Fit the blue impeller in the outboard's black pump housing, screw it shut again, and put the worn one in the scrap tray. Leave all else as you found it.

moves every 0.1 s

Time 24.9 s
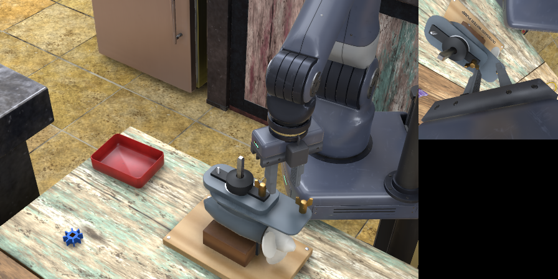C541 R529696443500600500593500537037e565593505

R500500518
R494500518
R490499516
R486499510500501500500
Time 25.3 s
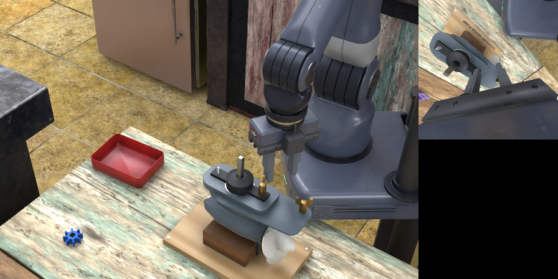C541 R527696450500600500593500536036e567593509

R484500504
R486500497
R489499491
R494499486
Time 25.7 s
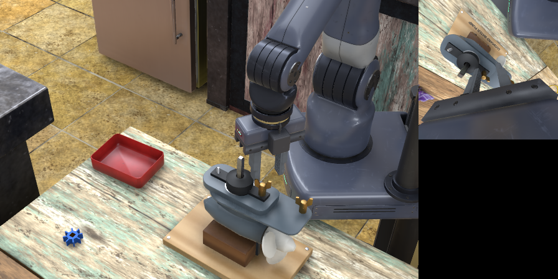C541 R522696449500600500593500536036e564593506

R499500483500501500500
R505500483
R510499485
R514499491
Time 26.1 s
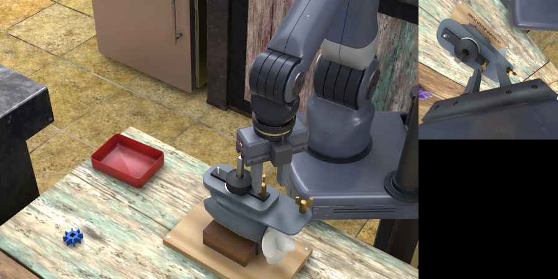C541 R523696441500600500594500535037e562594502

R515500497499501500500
R514500505
R512499511500501500500
R507499516
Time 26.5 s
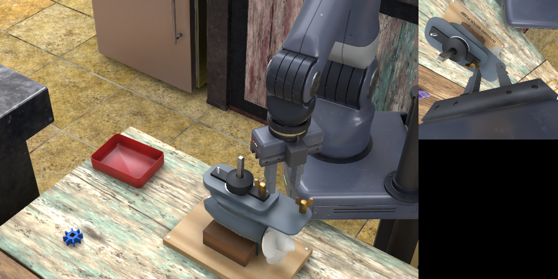C541 R529696442500600500594500534037e564593505

R501500519
R495500518
R490499516
R486499510500501500500
